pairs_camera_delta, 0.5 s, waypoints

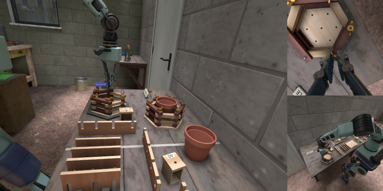R -168 -56 715, -8 92 39, -98 -14 12, 11. Base. Camera 334, 8 -92 -38

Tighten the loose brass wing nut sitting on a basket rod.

position x=+0 y=+0 z=+0 rotation rx=+2.4 ry=-26.2 rz=-10.9 grip=+27 | base forward=+0 left=+0 turn_left=+0.0
